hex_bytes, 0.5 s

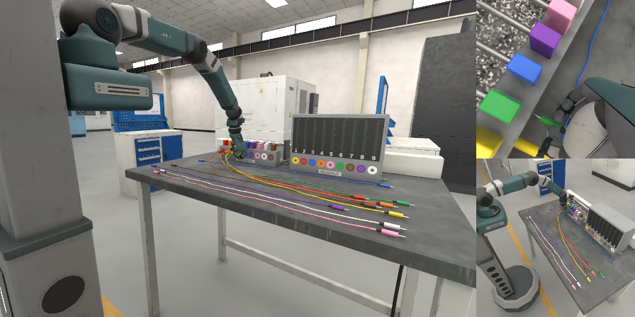R -18 220 1152, -35 76 54, 57 63 -52, 0, tips 18 35 106, 19 56 108, 7 45 63. Base. Camera 260, 0 20 98, 100 0 0

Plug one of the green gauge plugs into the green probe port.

77D8127DC800800800FFF8037C981A7F4831824800800800800800800
